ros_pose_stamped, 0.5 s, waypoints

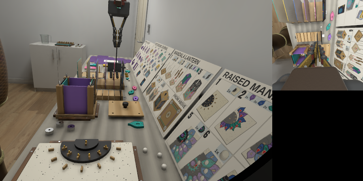R 598 321 279, 0 0 -100, 94 33 0, 2. Base. Camera 868 -489 359, -18 92 -34, 97 22 9
pose: {position: {x: 0.5978, y: 0.3213, z: 0.2786}, orientation: {x: -0.577, y: -0.817, z: 0.000, w: 0.001}}
gripper: {position: 0.0017}
base: {forward: 0.0000, left: 0.0000, turn_left: 0.000}

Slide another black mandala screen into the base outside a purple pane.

pose: {position: {x: 0.5719, y: 0.2289, z: 0.3130}, orientation: {x: -0.777, y: -0.629, z: 0.003, w: 0.003}}
gripper: {position: 0.0000}
base: {forward: 0.0001, left: -0.0001, turn_left: 0.000}
